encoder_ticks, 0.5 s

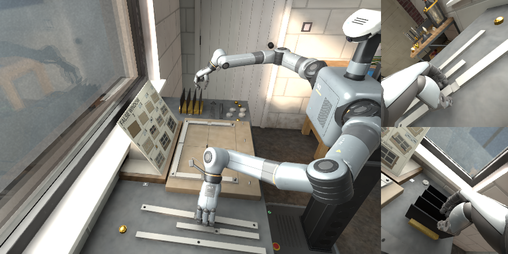R joints 48 82 -48 92 75 -53 26, 661 -436 129, 1 1 -100, 100 -1 1, 19, tips 17 29 124, 25 64 125, 6 64 124, -13 40 67. L joints 61 68 -81 101 53 -93 136, 578 375 -12, 0 2 -100, -10 -100 -2, 33, tips 17 -22 124, 26 -71 125, 6 -71 125, -15 -71 121. Torso joints 668. Base. Camera 557 860 718, 11 -81 -57, -99 -13 -1
2597,2986,1501,3093,2901,1450,2344,19,17,29,124,25,64,125,6,64,124,-13,40,67,2737,2826,1121,3195,2654,990,3600,33,17,-22,124,26,-71,125,6,-71,125,-15,-71,121,668,0,0,2048

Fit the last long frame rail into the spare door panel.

2599,2983,1500,3091,2900,1448,2344,18,16,29,124,25,64,124,6,64,124,-13,40,67,2729,2815,1117,3182,2646,1002,3597,33,17,-22,124,26,-71,125,6,-71,125,-15,-71,121,668,0,0,2048
